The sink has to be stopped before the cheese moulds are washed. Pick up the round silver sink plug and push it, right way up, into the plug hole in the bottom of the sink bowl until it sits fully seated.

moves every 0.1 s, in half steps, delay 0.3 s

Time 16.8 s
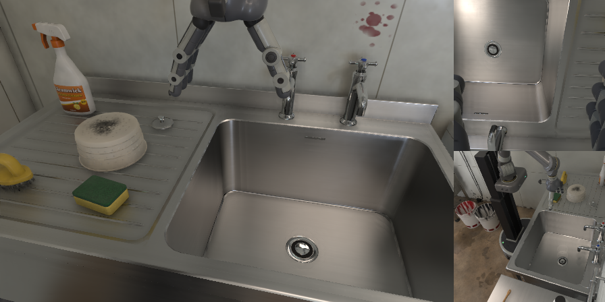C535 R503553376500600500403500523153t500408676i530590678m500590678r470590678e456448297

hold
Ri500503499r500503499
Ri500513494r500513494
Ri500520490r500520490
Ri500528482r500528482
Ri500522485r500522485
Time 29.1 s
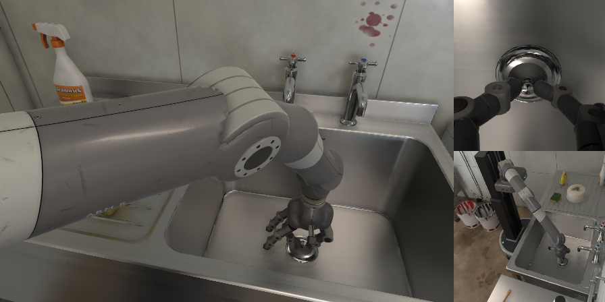C535 R553677388502600507403500523013t500478675i530597676m500515676r470597676e503545326

Rt500524489m500467482
hold
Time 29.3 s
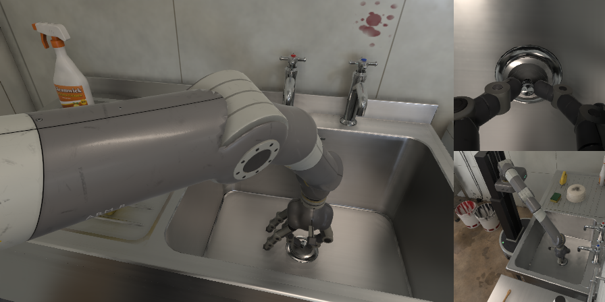C535 R553678388502600507403500523013t500478675i530597676m500515676r470597676e503546326

hold
hold
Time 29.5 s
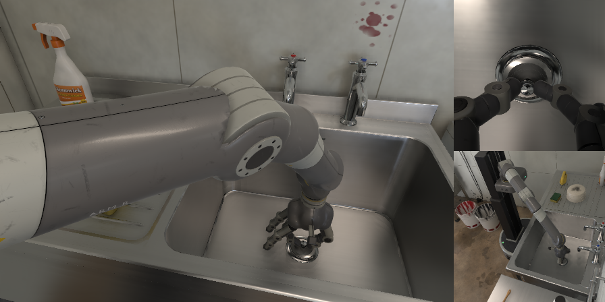C535 R553678388501600507403500523013t500478675i530597676m500514676r470597676e503545326

R499498498t500517493m500476489
Rt500505498m500492497
R500498500t500499500m500501500
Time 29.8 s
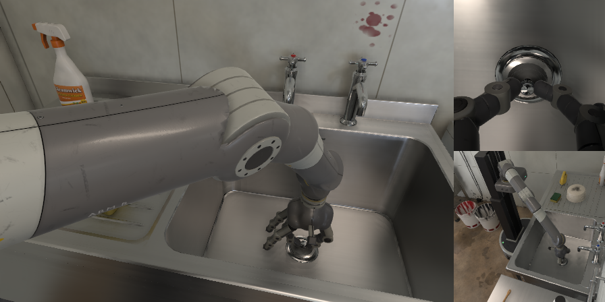C535 R553678388501600507403500523013t500478675i530597676m500515676r470597676e503545326

Rt500498500m500502500
R500498500t500497500m500503500
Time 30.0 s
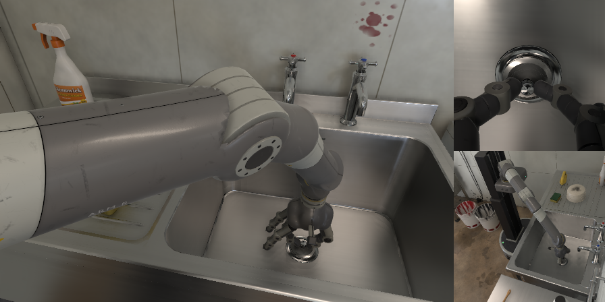C535 R553678388501600507403500523014t500478675i530597676m500515676r470597676e503545326

Rt500496500i500502499m500504500r500502499
R500498500t500490501i500514492m500512501r500514492
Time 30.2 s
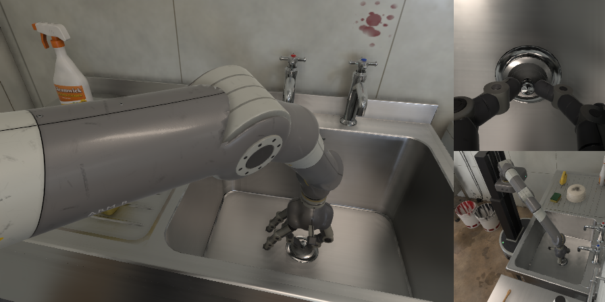C535 R553678388501600507403500523017t500477675i530597676m500517677r470597676e503545326

R500496500t500495501i500517490m500508501r500517490
R500486500t500492500i500516490m500511501r500516490
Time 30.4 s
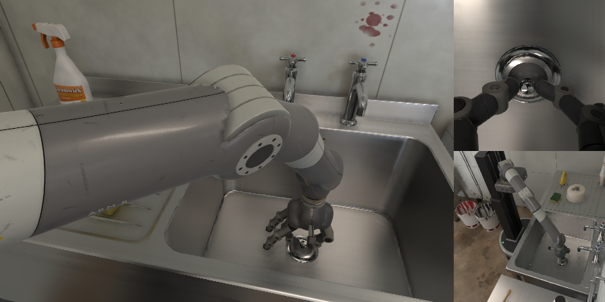C535 R553677388501600507403500523020t500475675i530597676m500518677r470597676e503545326

R499476498t500497500i500514490m500505501r500514490
R499462498t500493500i500512491m500509501r500512491
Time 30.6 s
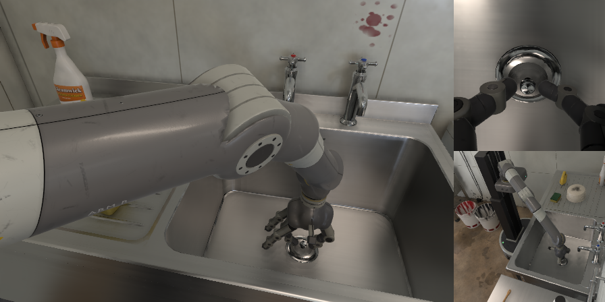C535 R553677388501600507403500523030t500471675i530603672m500524677r470603672e503544326

R500446500t500496500i500509492m500505500r500509492
R500428500500500500500t500493500m500508500
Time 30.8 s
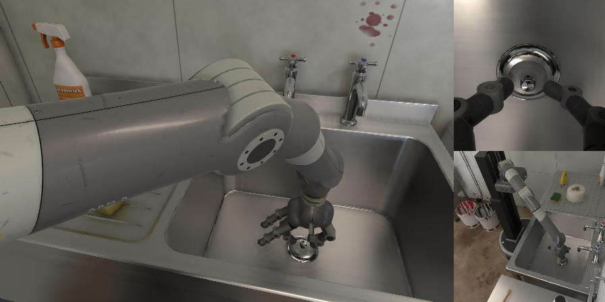C535 R553675388502600507403500523038t500468676i530613666m500529678r470613666e503543325

R498416497t500496500i500504496m500503500r500504496
R498410494t500493500m500507500
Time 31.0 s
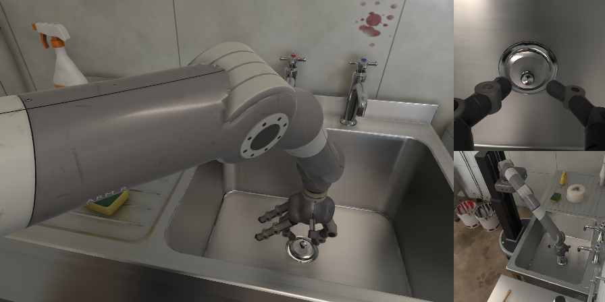C535 R553670388502600507403500523044t500465676i530621660m500533678r470621660e504539325

R498406494t500496500i500505496m500504500r500505496
R499406496t500493500i500505496m500507500r500505496
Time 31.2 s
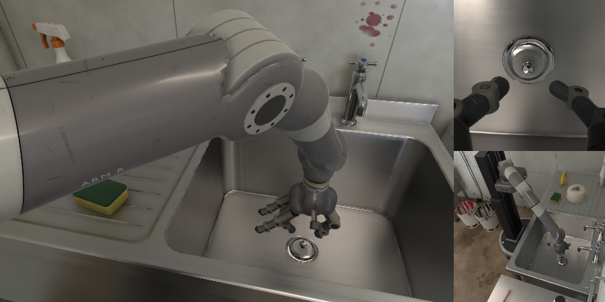C535 R553662388502600507403501523051t500462676i530620661m500536678r470620661e504531324

R499408496t500496500m500503500
R498420494t500493500i500501499m500507500r500501499
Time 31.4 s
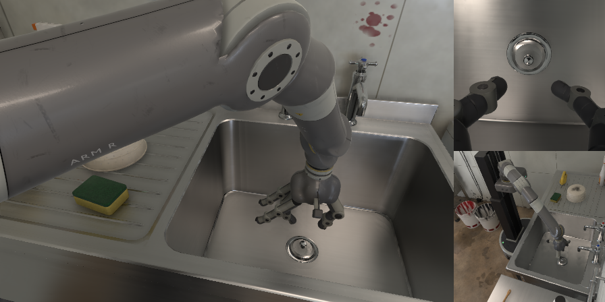C535 R553652387502600507403501523056t500459676i530621660m500539678r470621660e504521323

R499436496t500496500i500501499m500504500r500501499
R500456497t500492500m500507500
